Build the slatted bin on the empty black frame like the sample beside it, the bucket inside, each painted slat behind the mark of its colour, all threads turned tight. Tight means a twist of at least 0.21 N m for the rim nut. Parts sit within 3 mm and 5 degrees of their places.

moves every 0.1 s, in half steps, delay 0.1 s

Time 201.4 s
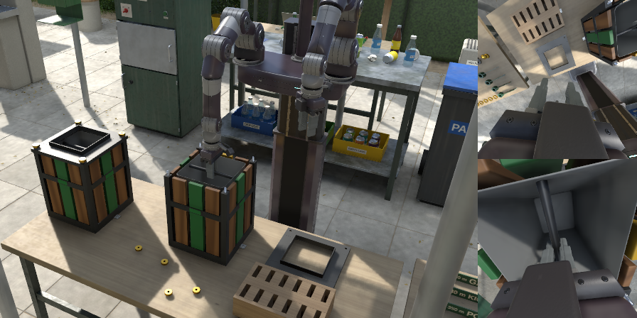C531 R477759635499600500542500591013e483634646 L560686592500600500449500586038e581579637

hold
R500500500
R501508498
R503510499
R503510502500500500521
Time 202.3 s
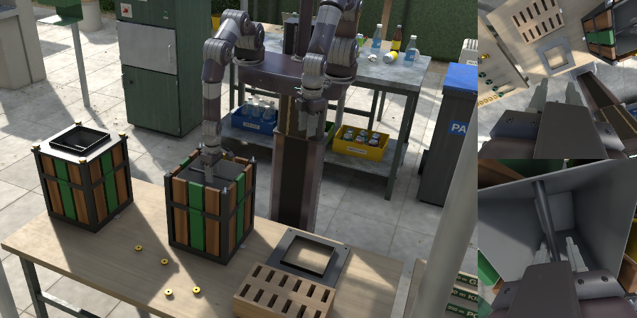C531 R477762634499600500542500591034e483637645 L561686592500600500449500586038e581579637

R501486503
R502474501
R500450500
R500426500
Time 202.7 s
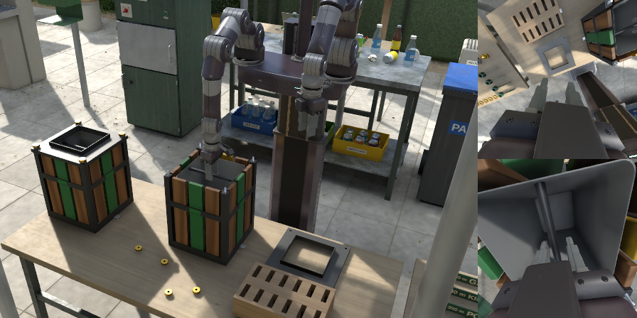C531 R477758634499600500542500591034e483634646 L560686592500600500449500586038e581579637

R500408500
R501402503
R501400503
R500400500
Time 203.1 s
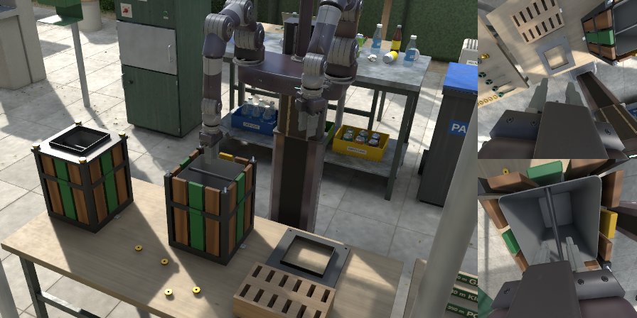C531 R477738634499600500542501591034e484616649 L561686592500600500449500586038e581579637

R500398500e512412529 Le498502499
R500398500
R500398500
R500400500
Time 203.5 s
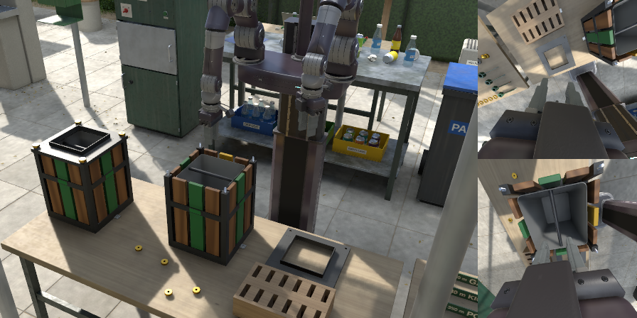C531 R477716634499600500542501591034e487597656 L561686592500600500449500586038e581579637

R500400500501500498500
R500402500
R500416500
R500432500
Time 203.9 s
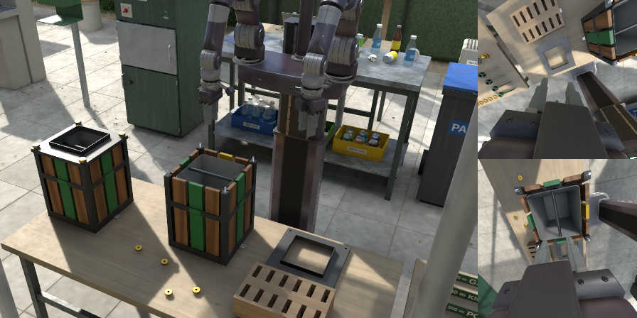C531 R477695634500600499542501591034e492581667 L561686592500600500449500586038e581580637

R500452500
R502470501
R502486501
hold
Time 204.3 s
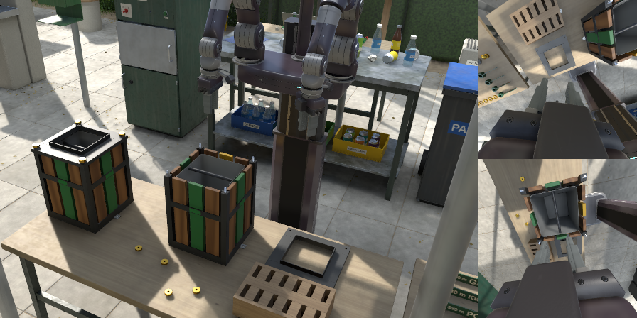C531 R477686634500600500542500591034e495575673 L561686592500600500449500586038e581580637

hold
hold
R501510503
R501526503
R502550501
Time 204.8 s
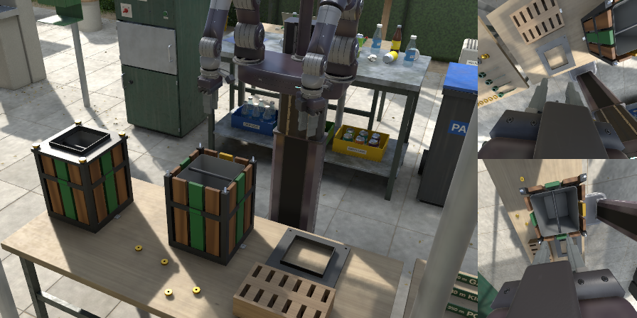C531 R477687634500600500542500591034e495576673 L561686592500600500449500586038e581580637

R500574500
R499590502
R501598503
R501600503
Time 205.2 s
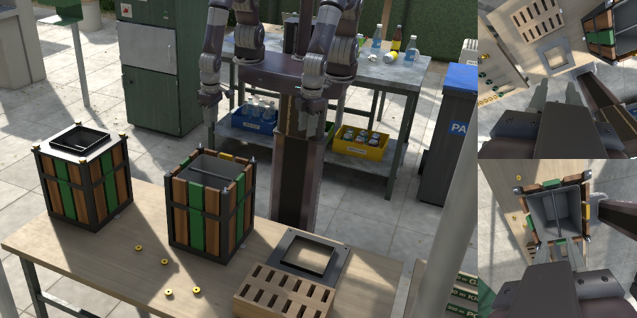C531 R477702634500600501542499591034e491585664 L561686592500600500449500586038e581580637

R501600503
R501602503
R501600503
R501600503
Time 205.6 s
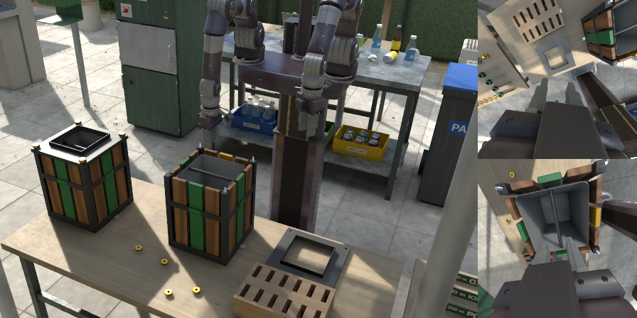C531 R477725633500600501542499591034e486602653 L561686592500600500449500586038e581579637

R501600503
R501592503
R502582501
R502570501
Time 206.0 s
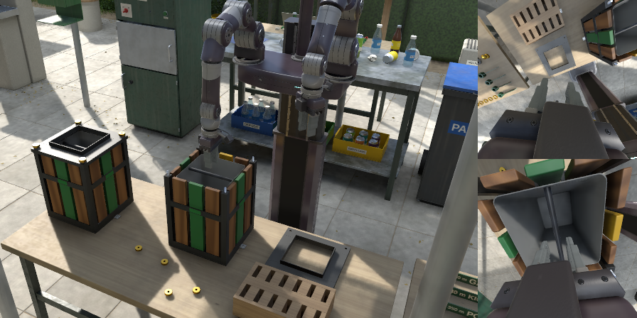C531 R477747633500600501542499591034e483622647 L560686592500600500449500586038e581579637

R501560503
R499540502
R500526500497500501500
R502512501
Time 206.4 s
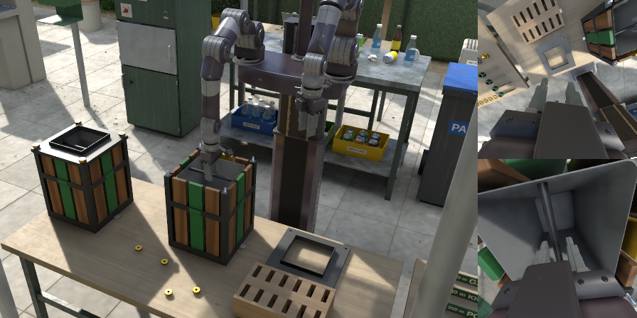C531 R477760633500600501542499591034e482635645 L561686592500600500449500586038e581579637

hold
hold
R501498503500500500465
hold
